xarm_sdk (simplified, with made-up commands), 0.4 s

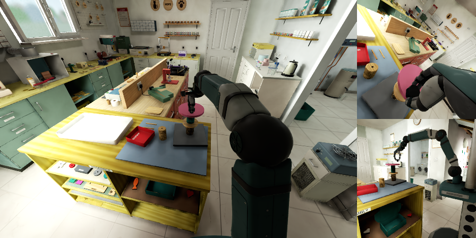R 669 95 1149, 1 0 -100, 99 13 1, 32, tips 15 21 124, 21 68 126, 4 68 125. Base. Head 0 36. Camera 27 172 1537, 81 0 -59, -1 -100 0
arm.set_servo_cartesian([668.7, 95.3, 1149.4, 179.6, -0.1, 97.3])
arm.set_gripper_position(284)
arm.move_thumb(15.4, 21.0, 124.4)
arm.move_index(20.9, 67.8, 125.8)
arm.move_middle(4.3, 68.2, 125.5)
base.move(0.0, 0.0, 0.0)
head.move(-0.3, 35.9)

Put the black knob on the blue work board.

arm.set_servo_cartesian([606.4, 101.8, 1100.7, 180.2, -0.2, 98.5])
arm.set_gripper_position(155)
arm.move_thumb(16.2, 34.9, 121.4)
arm.move_index(20.3, 58.2, 123.5)
arm.move_middle(4.7, 62.4, 123.7)
